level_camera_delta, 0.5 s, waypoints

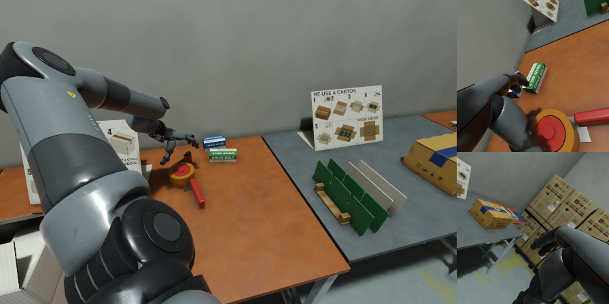R 562 302 38, 35 91 22, 73 -41 54, 88, tips 17 -6 124, 28 99 125, 6 99 125, -17 100 121. L -191 496 654, 2 100 -2, -67 0 -74, 96, tips 16 31 110, 31 -124 111, 6 -126 112, -20 -125 109. Base. Head 55 36. Camera 1456, 0 59 81, 100 0 0

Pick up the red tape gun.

R500500500500500500501t500500500i500500500m500500500r500500500 L489500501501499502500t500500500i500500500m500500500r500500501 B500500500
